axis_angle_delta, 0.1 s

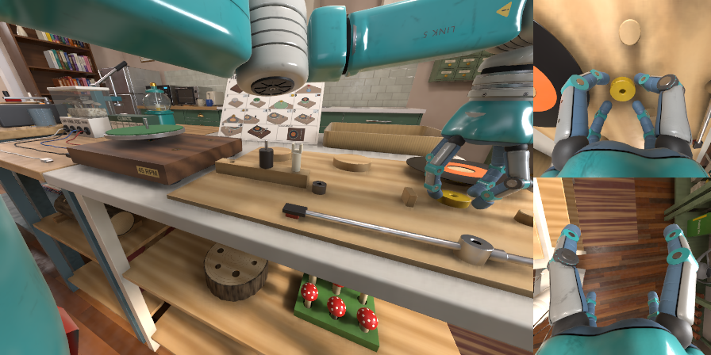R 443 -389 214, 46 -12 -88, -47 -87 -14, 126, tips 0 -73 123, 73 0 123, 0 73 123, -74 0 123. L 521 -6 29, 0 0 -100, -71 -71 0, 49, tips 0 31 123, 31 0 123, 0 -31 123, -31 0 123. Base. Head 40 23. Camera 149 60 154, 70 59 -39, 65 -76 0

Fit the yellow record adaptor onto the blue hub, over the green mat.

right position: 0.0 0.0 0.0; rotation: -0.02 -1.00 0.07 0.1; thumb: 0.0 0.0 0.0; index: 0.0 0.0 0.0; middle: 0.0 0.0 0.0; ring: -0.1 0.0 0.0
left position: 0.0 0.0 -0.6; gripper: 4.9; thumb: 0.0 0.1 0.0; index: -0.1 0.0 0.0; middle: 0.0 0.0 0.0; ring: 0.0 0.0 0.0
base: 0.0 0.0 0.0
head: -0.1 0.0
